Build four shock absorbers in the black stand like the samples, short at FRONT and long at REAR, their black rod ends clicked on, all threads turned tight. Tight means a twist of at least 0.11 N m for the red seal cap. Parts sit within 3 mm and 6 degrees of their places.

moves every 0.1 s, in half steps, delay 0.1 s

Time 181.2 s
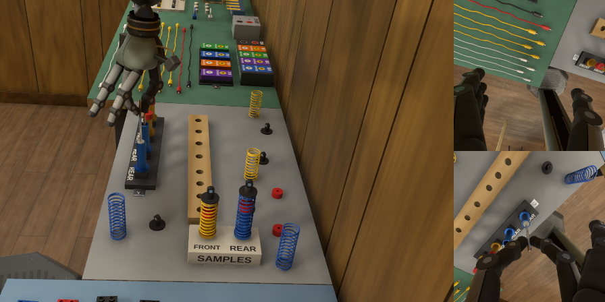C533 R467612455495600492437491423001t500489645i523590638m500507647r477594636e465512393 L447592569500600500527500404126t500576645i523426647m500426647r477426647e385502604

hold
R498498500
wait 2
R498498500
hold
R498498500
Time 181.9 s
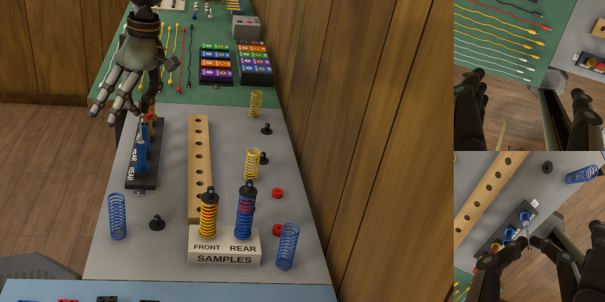C533 R467612455495600492437491423001t500489645i523590638m500507647r477594636e466512393 L447592569500600500527500404126t500576645i523426647m500426647r477426647e385502604

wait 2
R498512498e502502506
R498526498
R498538500
R498544498502500500500
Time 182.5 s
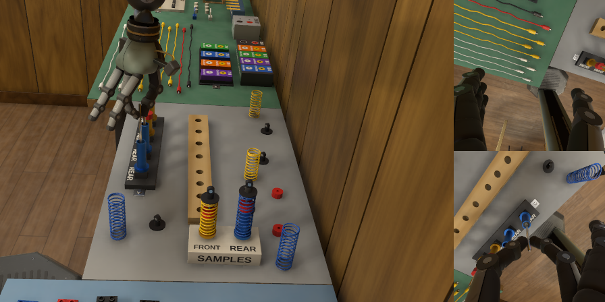C533 R467616455495600492437491423001t500489645i523590638m500507647r477594636e467514395 L447592569500600500527500404126t500576645i523426647m500426647r477426647e385502604

R498544498
R498536498
R498524498
R496516498
